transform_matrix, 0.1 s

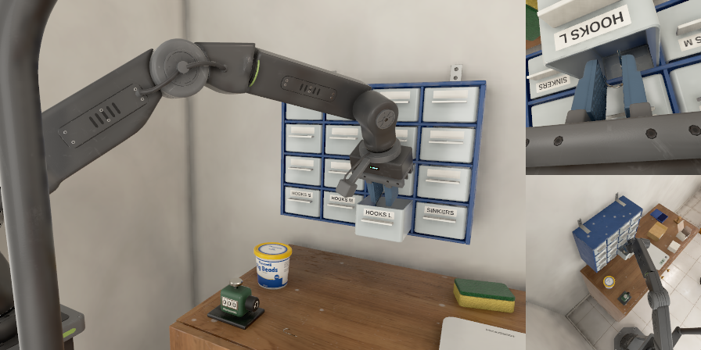R 547 -369 219, 53 0 -85, 15 98 9, 19. Camera -185 -529 379, 85 50 -17, 51 -86 0
matrix: -0.834 0.145 0.532 0.547 0.173 0.985 0.003 -0.369 -0.524 0.095 -0.846 0.219; gripper: 0.019

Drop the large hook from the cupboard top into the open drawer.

matrix: -0.827 0.065 0.558 0.553 0.080 0.997 0.002 -0.370 -0.556 0.046 -0.830 0.202; gripper: 0.014
